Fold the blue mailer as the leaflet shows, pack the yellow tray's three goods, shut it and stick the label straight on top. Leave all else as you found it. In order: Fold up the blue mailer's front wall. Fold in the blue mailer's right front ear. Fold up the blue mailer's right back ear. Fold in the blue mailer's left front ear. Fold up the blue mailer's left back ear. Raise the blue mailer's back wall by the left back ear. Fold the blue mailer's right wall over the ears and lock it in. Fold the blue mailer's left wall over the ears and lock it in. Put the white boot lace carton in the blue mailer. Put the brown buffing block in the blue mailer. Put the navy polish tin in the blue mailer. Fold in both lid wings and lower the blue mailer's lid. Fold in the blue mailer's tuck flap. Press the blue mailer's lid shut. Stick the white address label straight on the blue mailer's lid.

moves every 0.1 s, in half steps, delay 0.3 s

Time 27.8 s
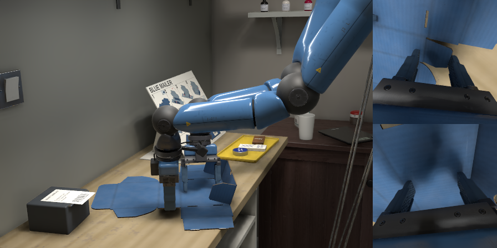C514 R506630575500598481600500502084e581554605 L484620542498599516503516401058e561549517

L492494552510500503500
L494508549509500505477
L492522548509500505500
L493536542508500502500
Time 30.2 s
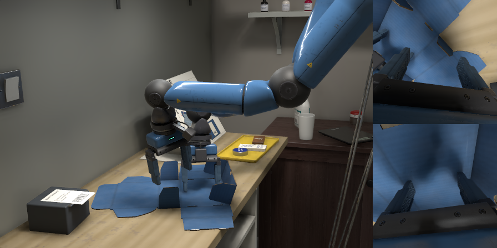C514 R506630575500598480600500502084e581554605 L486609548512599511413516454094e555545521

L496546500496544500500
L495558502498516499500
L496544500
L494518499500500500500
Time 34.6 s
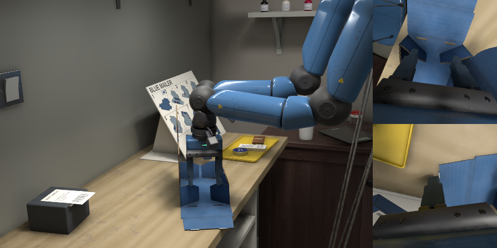C514 R514627639500600500503500400000e590558621 L508616553499600500400499498065e580557520

L498532499499498497500
R493504501
R493514501
R493530501
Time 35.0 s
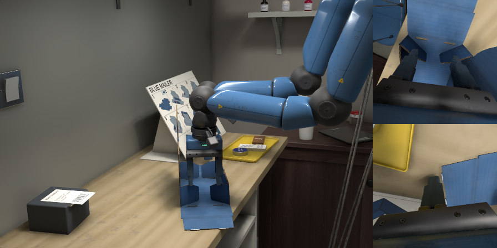C514 R514627638499600500502500400000e591558621 L508616553499600500400499498065e580557520

R494532494
R493518484
R494504481501500498500
R496498486
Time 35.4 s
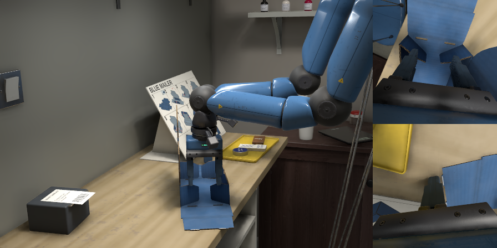C514 R514631638499600500503500400000e590558621 L508616553499600500400499498065e580557520

R495490488505500498500
R495482488512500500500
R494476485514500499500
R496474482516500500500
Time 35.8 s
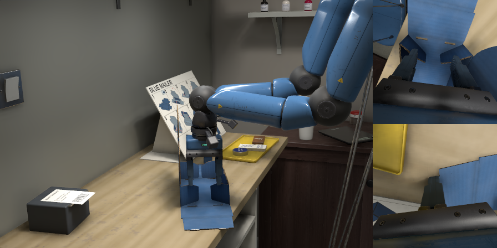C514 R514629637500600505502505400000e591558620 L508616553499600499400499498066e580557520

R496474477513500501500
R497474473512500500500
R495486484503500499500
R494508506485500499500
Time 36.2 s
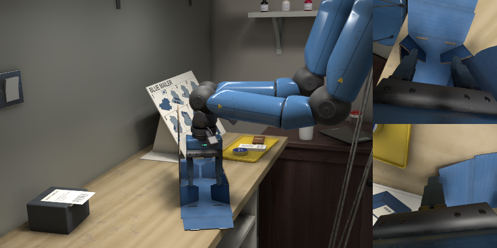C514 R514623635499599517502517401000e593559617 L508616553499600499400499498066e580557520

R493536521471500498500
R494558524467500498500
R494554515470500497500
R494532506474500497500
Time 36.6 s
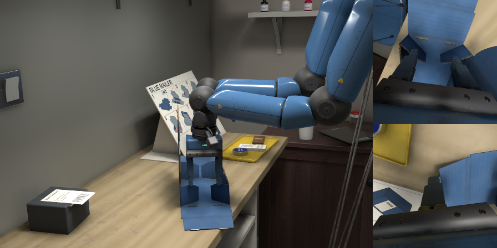C514 R514626637499600507502507400000e592559618 L508616553499600500400499498066e580557520

R494510494469500499500
R496500482456500497500
R498488474451500498500
R498470470451500498500
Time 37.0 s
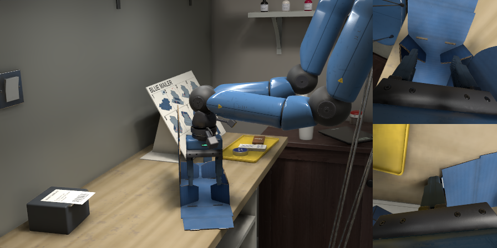C514 R514631637500598482502482402000e588557623 L508616553499600500400499498066e580557520

R500466459447498496500
R499474444441498495500
R494488444443500496538
R488502452452500496500
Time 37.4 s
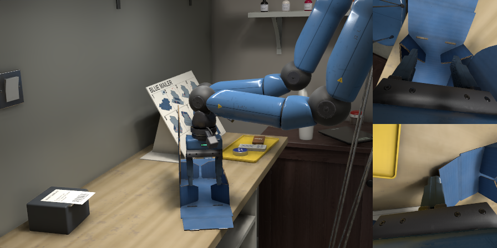C514 R514624631501584446502446416000e584555630 L508616553500600499400500498066e580557520

R488508468467500498540
R492508477485500499540
R495506488496500500540
R496502495500500500540
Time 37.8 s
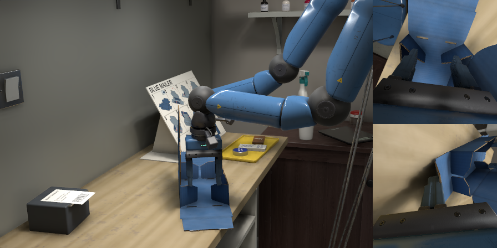C514 R513623623502563423501423437000e574549636 L507616552500600499400500498067e579557520

R495504497501500498540
R495506497501500498527
hold
hold
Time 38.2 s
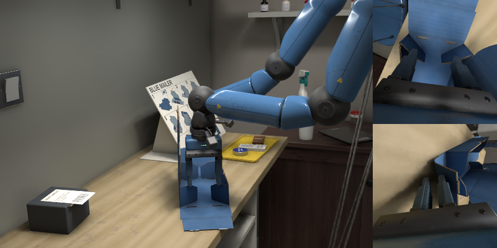C514 R513623622502562422501422438038e574548637 L507616552500600499400500498068e579557520

R495504479500500500500 L500530500501500498503
R498500446498500499500 L500528500
R495490431505500498500 L500526500
R488476439521500500500
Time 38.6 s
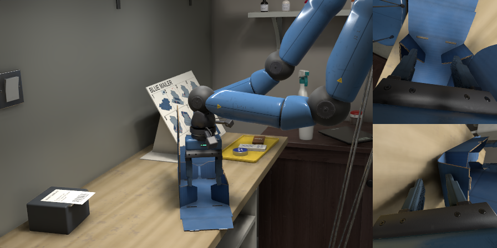C514 R513623621501562422502422438043e574549636 L507616552500600499400500498068e579557520

R483472443536500501500
R479478438547500501500 L503526499501500498500
R478488440552500501500
R478498449549502502500
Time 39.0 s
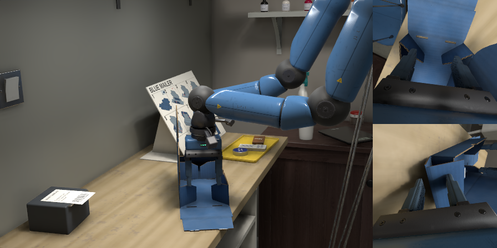C514 R512618608502572431502431428043e584555625 L507616553499600500400499498070e579557520

R478512465548502504500
R481526485548500504500
R484540496546500503493
R486542504543502501500
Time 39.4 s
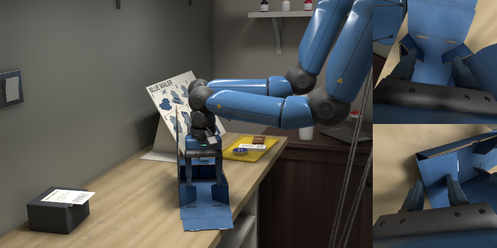C514 R508617597501593462502462407044e586557616 L507616553499600500400499498070e580557520

R484540509540502515494
R478538511537502541500
R473528515537500557496
R469522519538498555500
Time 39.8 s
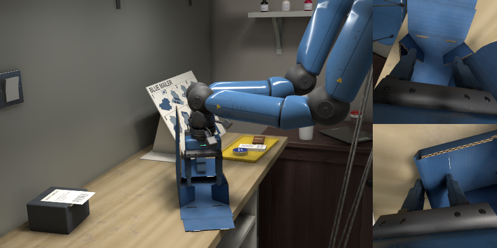C514 R506624597496600492503493400040e586557611 L507616553500600500400500497071e579557520

R463510521533494552494
R460504519524492552500
R462498516515490552500
R467490509506488551500
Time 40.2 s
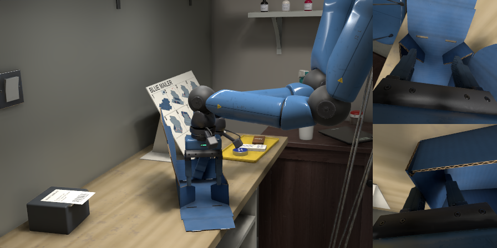C514 R501626598458590516503519402037e601561610 L507616553499600500400499497071e579557520

R477490504501490539484
R488496500499496518500
hold
R490498506503502504500
